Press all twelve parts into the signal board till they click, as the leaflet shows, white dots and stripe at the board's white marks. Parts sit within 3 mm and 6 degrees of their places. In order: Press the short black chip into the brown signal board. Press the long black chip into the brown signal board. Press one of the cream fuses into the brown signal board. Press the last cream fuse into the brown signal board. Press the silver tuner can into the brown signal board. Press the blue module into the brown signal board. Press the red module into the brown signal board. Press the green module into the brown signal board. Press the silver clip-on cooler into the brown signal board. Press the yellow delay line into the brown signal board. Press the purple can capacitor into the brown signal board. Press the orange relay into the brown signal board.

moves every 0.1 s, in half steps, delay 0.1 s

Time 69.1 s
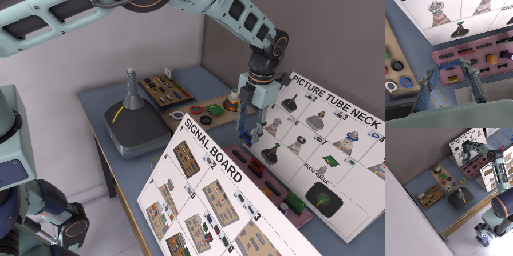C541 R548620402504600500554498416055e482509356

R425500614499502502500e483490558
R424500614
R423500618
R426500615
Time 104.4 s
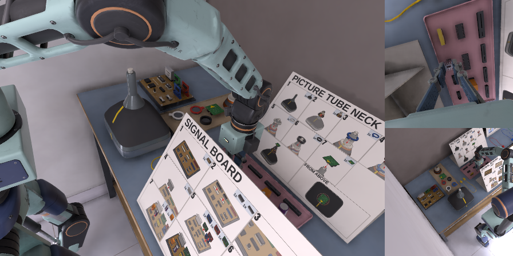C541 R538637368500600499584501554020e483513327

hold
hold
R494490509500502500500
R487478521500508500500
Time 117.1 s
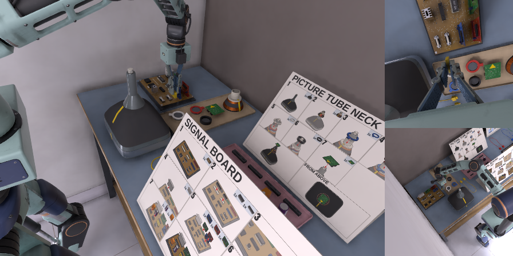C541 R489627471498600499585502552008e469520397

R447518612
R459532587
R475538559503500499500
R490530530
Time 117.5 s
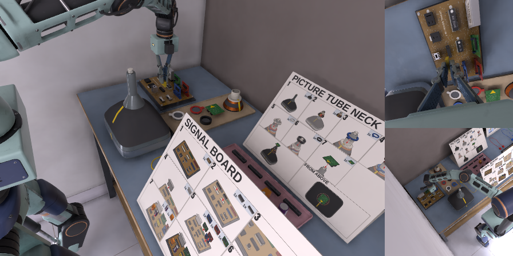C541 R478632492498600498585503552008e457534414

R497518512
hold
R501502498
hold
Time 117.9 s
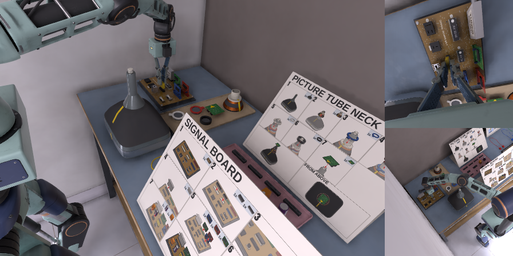C541 R477635495498600500585502552008e456537415

hold
R502502501502500501500
R502506501
R502508501
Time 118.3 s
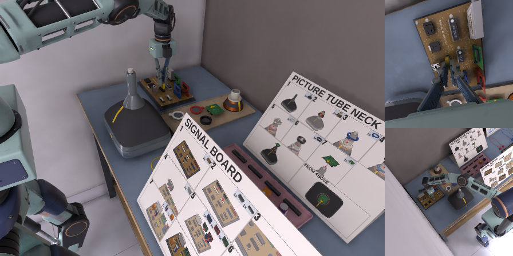C541 R477636495498600500585502552008e457537415

R500508500
R500508500
R500510500
R500514500
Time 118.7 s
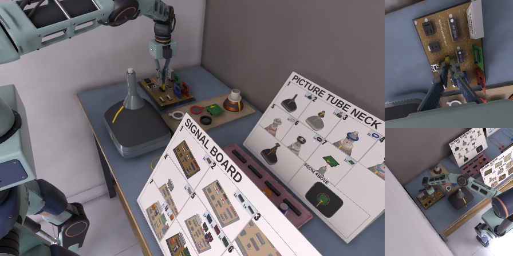C541 R477637495498600500585501552008e456538415

R500518500
R500520500
R500524500
hold
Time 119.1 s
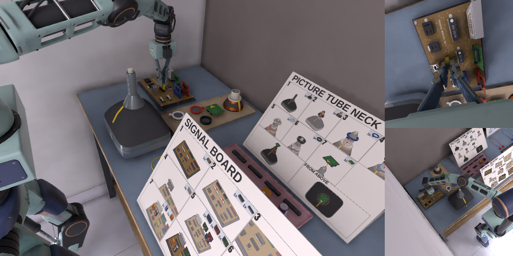C541 R477637495498600500585501552008e456538415

hold
R498512499
R498502499
R499498497
R499496497
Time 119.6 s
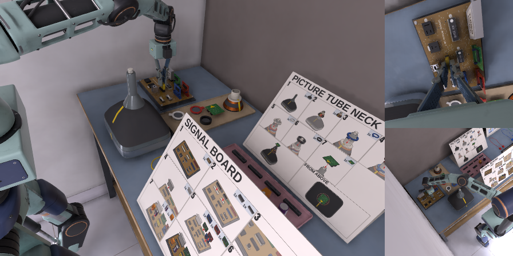C541 R477637495498600500585501552008e457537415

R500494500
hold
R500496500
R500498500
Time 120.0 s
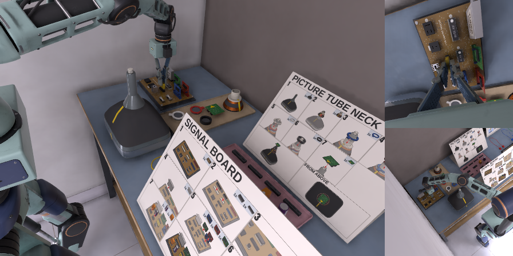C541 R477636495498600500585502552008e457536415

hold
hold
R500502500
R500506500502502501500
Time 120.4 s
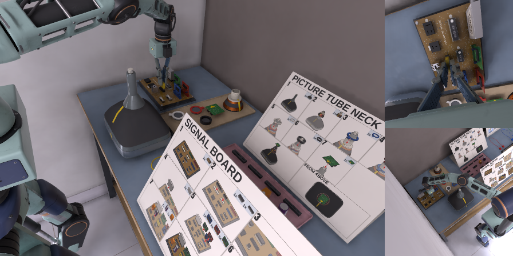C541 R477636495498600501585501552008e457537415

R500508500
R500506500e505508498
R500506500e507514498
R501508498e504510501
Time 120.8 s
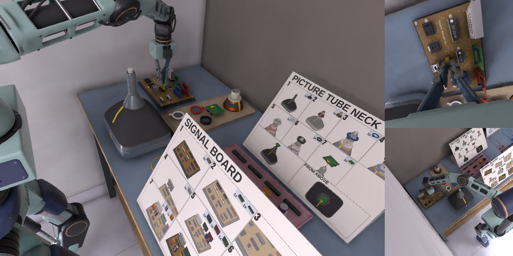C541 R477637495497600501586502552008e458538414

R500510500e499504502
R500508500
R500510500
R502512501
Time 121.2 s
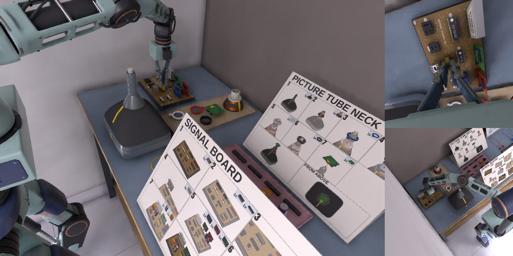C541 R477638495498600501586501552008e457539414

hold
hold
R502506501
R502500501
hold
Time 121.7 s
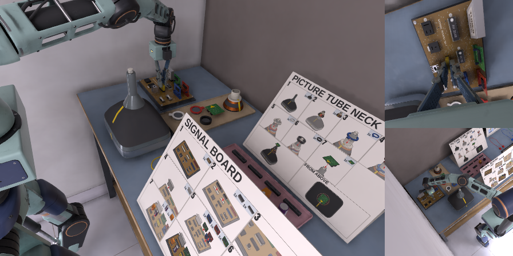C541 R477638495498600501586501552008e457538414

R502498501
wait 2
R502498501501500503515
R502498501501500503507
hold
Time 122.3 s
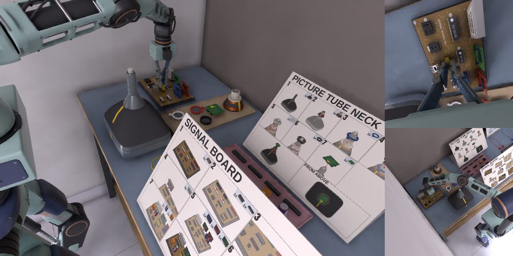C541 R478638495497600501586502552015e458539414

hold
R498496499
R498488499
R502472494
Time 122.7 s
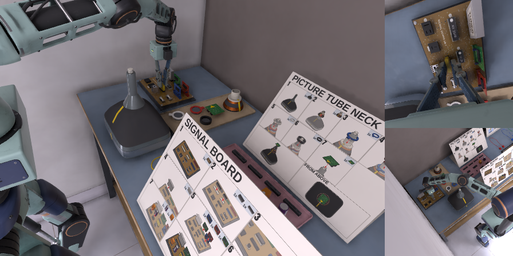C541 R477637495497600501586502552015e458538414

R509452484
R524450462
R541462435
R558480409498498499519
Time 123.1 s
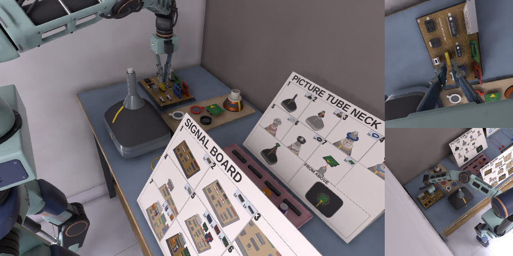C541 R481628489497600501586502552015e464526406

R565492395
R568500389e549460414
R569500385e547468409
R569500385e539472412
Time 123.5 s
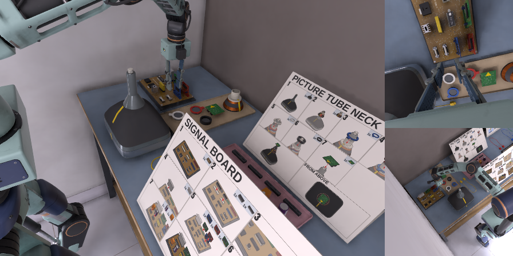C541 R495627466498600501585501552034e474517388

R569500385498500499500e531476416
R571500386
R569500385
R572500384
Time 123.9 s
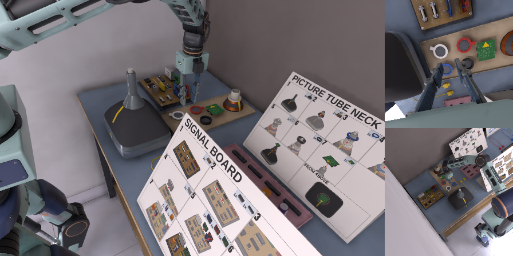C541 R510627441498600501585501552034e480512370

R569502385498498499500
R569500385e513498423
R568500389e512504425
R572500384e509506428
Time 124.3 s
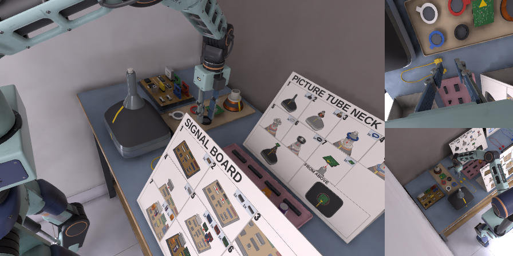C541 R525627417498600500585502553034e483511353

R572500384e507508434
R568500387498500499500e505514438
R570500388e504518441
R568502389e504524446
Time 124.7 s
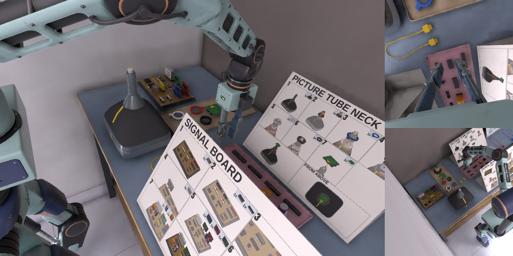C541 R540627392498600500585502553034e485514339

R569500385499500497500
R568502387
R570500388
R567504391498498499500
